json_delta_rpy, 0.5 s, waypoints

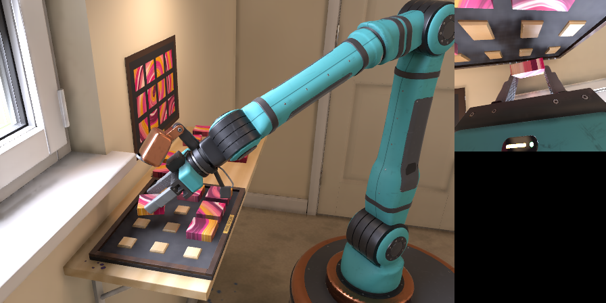R 661 252 915, 77 8 -63, -10 99 0, 54. Camera 495 991 1372, 1 -91 -42, -100 -1 0

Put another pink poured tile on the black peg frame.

{"arm": {"position": {"x": 43.0, "y": 66.4, "z": -16.6}, "rotation": {"roll": 0.1, "pitch": 0.0, "yaw": -18.0}, "grip": 0.40}}
